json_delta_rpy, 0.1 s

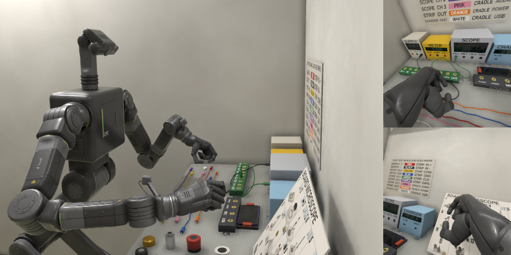R 554 -336 938, 54 64 -54, 71 0 71, 9, tips 18 30 107, 18 64 108, 6 43 74, -10 41 66, -21 39 59. L 423 156 878, 24 -44 -87, -87 -50 1, 8, tips 17 -31 106, 18 -64 108, 7 -44 74, -10 -40 66, -22 -39 60. Base. Camera 701 -1226 1339, -23 95 -21, 97 22 -5

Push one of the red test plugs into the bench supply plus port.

{"left": {"position": {"x": -10.4, "y": -17.3, "z": -3.7}, "rotation": {"roll": -0.1, "pitch": 0.6, "yaw": -4.1}}}
